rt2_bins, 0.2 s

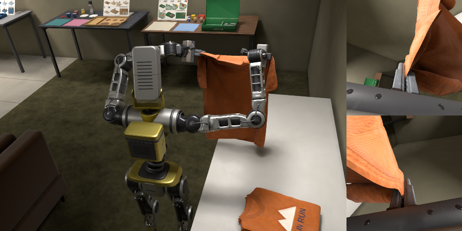R 392 -540 1448, 89 -24 -39, 40 -1 92, 3. L 405 -200 1446, 66 -66 -36, -47 1 -88, 3. Base. Camera -1127 -532 2133, 77 27 -57, 27 -96 -9

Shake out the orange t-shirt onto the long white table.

0 117 100 121 128 131 124 255 117 100 121 122 132 116 255 128 128 128
